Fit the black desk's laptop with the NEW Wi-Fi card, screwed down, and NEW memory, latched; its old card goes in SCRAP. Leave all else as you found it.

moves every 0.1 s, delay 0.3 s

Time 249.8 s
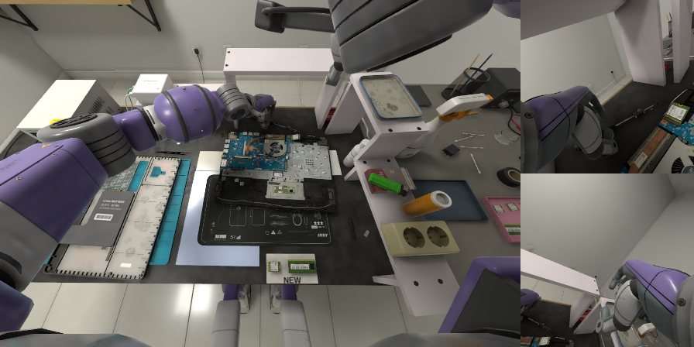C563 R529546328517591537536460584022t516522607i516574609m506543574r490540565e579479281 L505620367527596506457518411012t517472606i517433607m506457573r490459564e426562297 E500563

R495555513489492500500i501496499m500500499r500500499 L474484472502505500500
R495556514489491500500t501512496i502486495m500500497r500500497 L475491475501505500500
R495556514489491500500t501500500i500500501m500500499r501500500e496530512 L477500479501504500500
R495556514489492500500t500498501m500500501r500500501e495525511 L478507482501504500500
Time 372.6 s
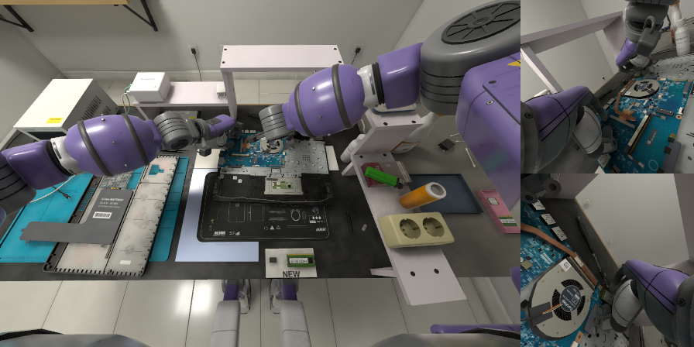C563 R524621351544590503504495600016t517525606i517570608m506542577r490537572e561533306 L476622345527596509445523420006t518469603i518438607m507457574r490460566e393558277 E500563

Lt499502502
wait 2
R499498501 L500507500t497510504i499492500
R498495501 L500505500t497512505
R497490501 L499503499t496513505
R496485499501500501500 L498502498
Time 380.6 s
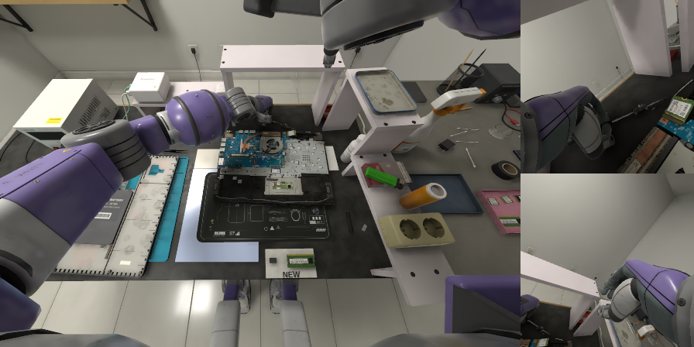C563 R526543331517591539535458584021t515529625i523564625m506565625r490540566e584496290 L504625373520597511463518409000t517463605i519446608m507457568r490460560e431565297 E500563

L494473466519500512500e479505488
R500501502499502500500 L499475473523501513500e489505492
R500502504497504500500 L505478483525503514500m500499499r500499499
R499505507494508500500e488495505 L509480489526505515500
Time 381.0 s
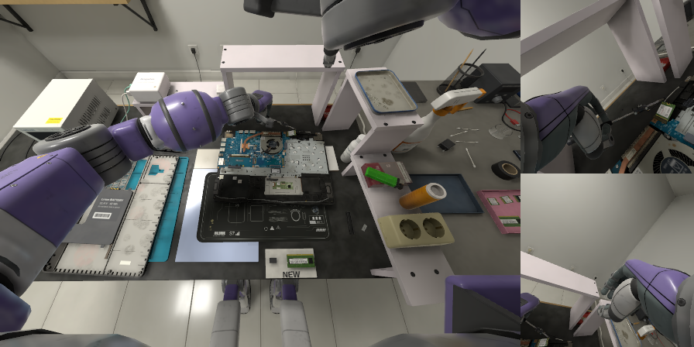C563 R526543331517591539535458584021t515529625i523564625m506565625r490540566e584496290 L501613364511596524463526411000t517463605i519446608m507456565r490459557e421566293 E500563

R499508510491512499500e481489506 L511482490526506516500
R499509513489514499500e476487506 L512484491526508516500
R499509514488515499500e475489506 L514486494524511516500
R499510514488516499500e474491507 L516487496522514517500
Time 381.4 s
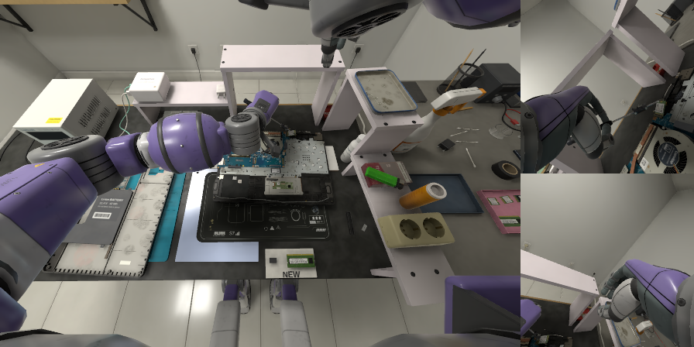C563 R526544333519592533541462583021t515529625i523564625m506565625r490540566e581495291 L502602356495582557452548427000t517463605i519446608m507455563r490458556e419568290 E500563

R499510514489516499500e474493507 L516488496521515517500
R499510514489515500500e476499508 L517490496520516517500
R499510513488515500500e476501508 L518492495519517518500
R500511514488515499500e474503508 L519492497517518519500
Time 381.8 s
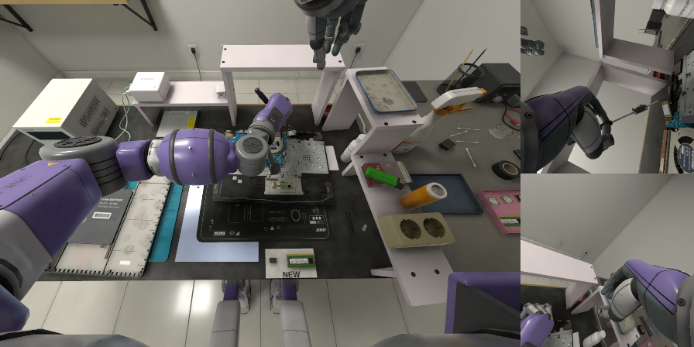C563 R526548338526596511558475577021t515529625i523564625m506565625r490540566e570490294 L508595354490553584430556456000t517463605i519446608m507455563r490458556e421568291 E500563

R500510514489515499500e475509510 L520491500513519521500
R500511514489515499500e477517512 L521493501510520522500
R501510514489515499500e476518511 L522494502508520521500
R501510512490513499500 L519496501507518519500
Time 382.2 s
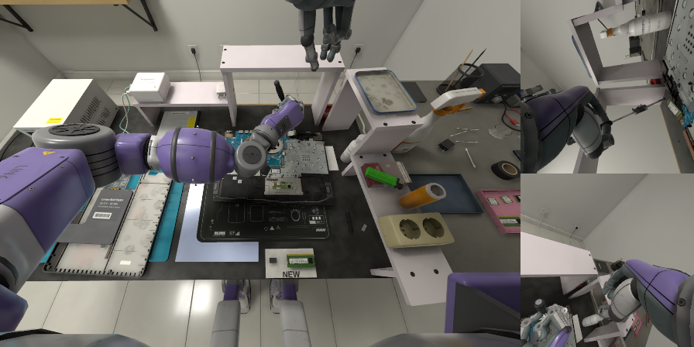C563 R526553343526596488575488565021t515529625i523564625m506565625r490540566e559490298 L516590353502525597410542491000t517463605i519446608m507455563r490458556e421563294 E500563

R500507509493510500500 L514497500505513515500
R500504505496506500500 L508499499503508509500
L504499499
hold
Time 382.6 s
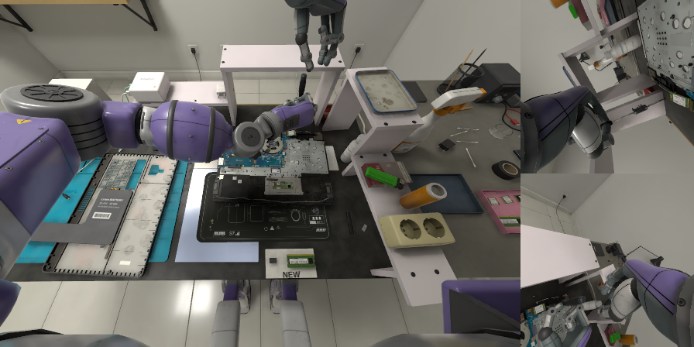C563 R526557348523592467587496548021t515529625i523564625m506565625r490540566e549498303 L526586353524515596403511522000t517463605i519446608m507455563r490458556e423551301 E500563

L500499500499500500500
hold
hold
hold
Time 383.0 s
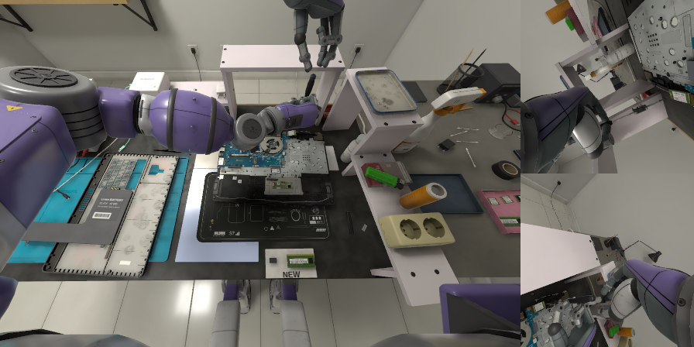C563 R526558349521590462590498544021t515529625i523564625m506565625r490540566e546500304 L528586353530514594404502530000t517463605i519446608m507455563r490458556e424547302 E500563

hold
hold
hold
R501500499
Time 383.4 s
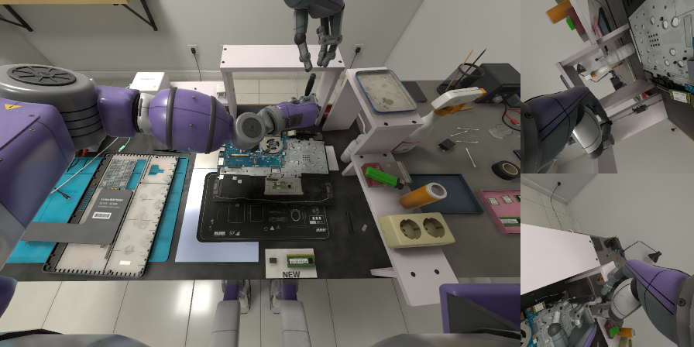C563 R526558349521590462590498544021t515529625i523564625m506565625r490540566e546500304 L528586353530515594405502530000t517463605i519446608m507455563r490458556e424547302 E500563

hold
R500500500
hold
hold
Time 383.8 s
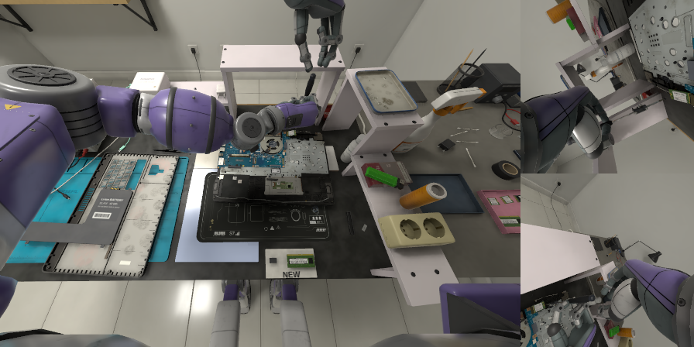C563 R526558348521590462590498544021t515529625i523564625m506565625r490540566e547500304 L528586353530515594404502530000t517463605i519446608m507455563r490458556e424547302 E500563

L500501500
L500503500500500499500
L500504500
L500505501500500498500
L500505501
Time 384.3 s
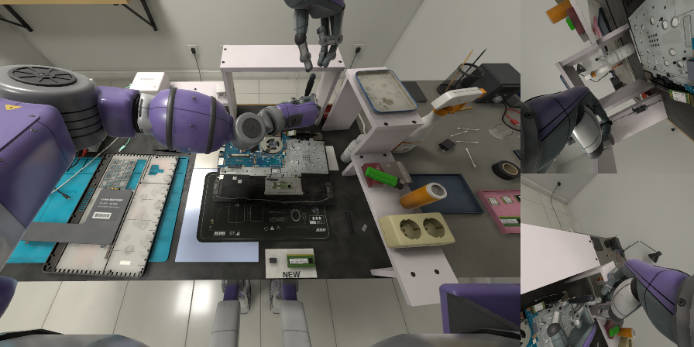C563 R526558349521590462590498544021t515529625i523564625m506565625r490540566e547500304 L528586353530515594404503530000t517463605i519446608m507455563r490458556e424547302 E500563

L500503500500500499500
hold
hold
L500500500
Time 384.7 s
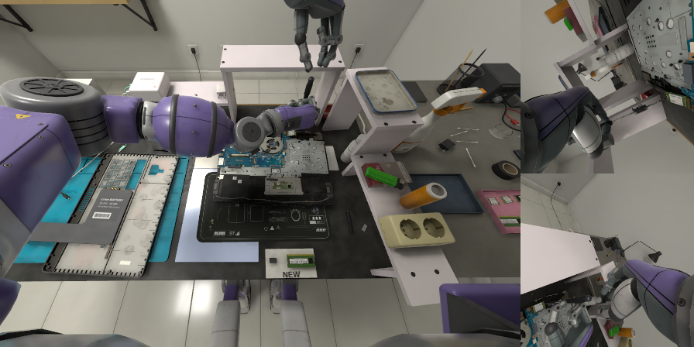C563 R526558349521590462590498544021t515529625i523564625m506565625r490540566e547500304 L528588353530514594405505529000t517463605i519446608m507455563r490458556e424550301 E500563

hold
hold
hold
hold
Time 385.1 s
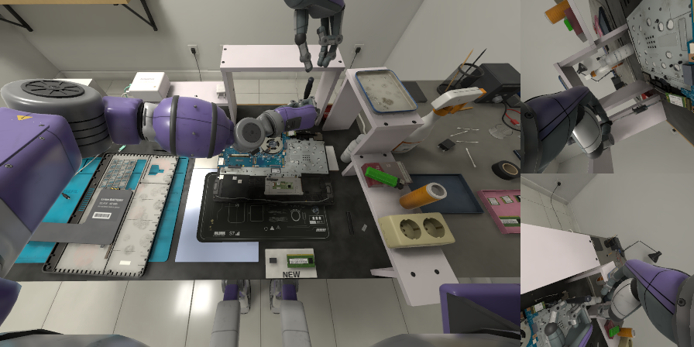C563 R526558349521590462590498544021t515529625i523564625m506565625r490540566e547500304 L528588353530514594405505529000t517463605i519446608m507455563r490458556e424551301 E500563

L500500499
L500501499
hold
L500501500
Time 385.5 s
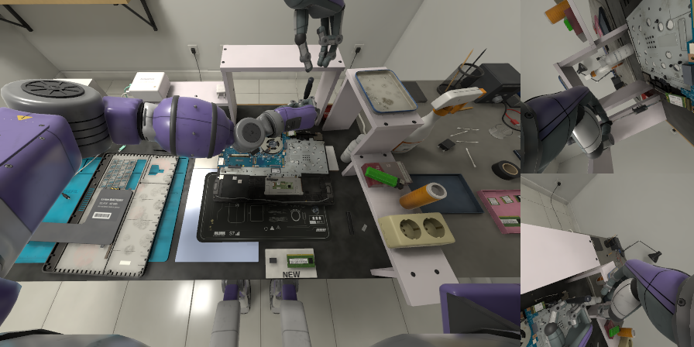C563 R526558349521590462590498544021t515529625i523564625m506565625r490540566e547500304 L528588353530514594405505530000t517463605i519446608m507455563r490458556e424551301 E500563

L501502500e502498501
hold
L500502500t505475482r500499500
L500502500
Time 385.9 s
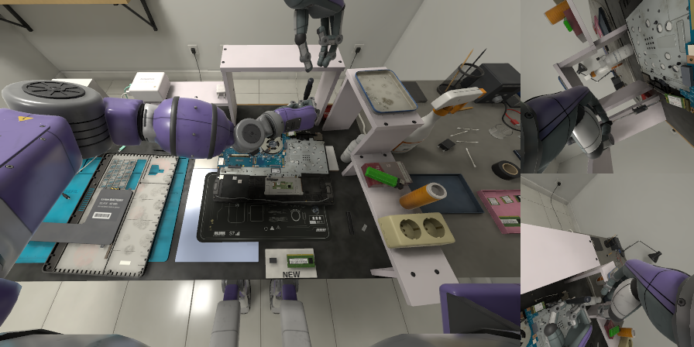C563 R526558349521590462590498544021t515529625i523564625m506565625r490540566e547500304 L528589353530514594405505529000t517463605i519446608m507455563r490458556e424551301 E500563

L500501500
hold
hold
hold
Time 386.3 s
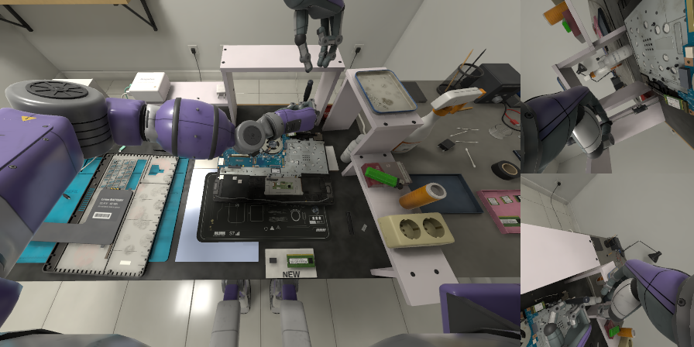C563 R526558349521590462590498544021t515529625i523564625m506565625r490540566e547500304 L528590353530514594405505530000t517463605i519446608m507455563r490457556e424551301 E500563

hold
hold
hold
hold
L500499500
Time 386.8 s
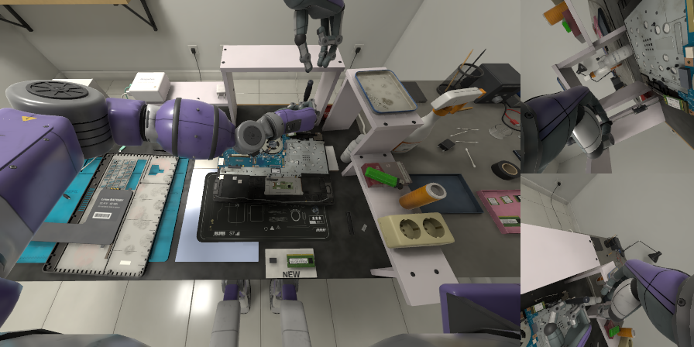C563 R526558349521590462590498544021t515529625i523564625m506565625r490540566e547500304 L529590353530514594405505530000t518463605i519446608m507455563r490457556e424551301 E500563

L500498500
L500498500
hold
L499499500
